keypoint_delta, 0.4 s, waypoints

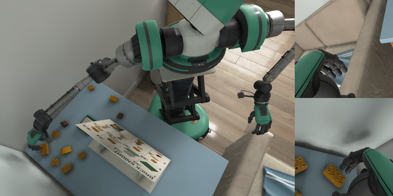R -582 984 250, 0 100 -1, -85 0 -52, 46, tips 15 16 124, 23 77 125, 6 77 125, -10 40 66, -21 39 60. L 500 968 325, 0 99 -17, -9 17 98, 46, tips 15 -17 124, 21 -77 125, 4 -78 125, -12 -78 122, -27 -80 109. Base. Camera 1782, -4 89 46, 100 4 0

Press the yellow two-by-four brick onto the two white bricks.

R469509478504501489492500513t500500500i500501500m500500500r500500500l500500500 L500500500499501504500500495t500500500i500500500m500499500r500500500l500500500 B500500500
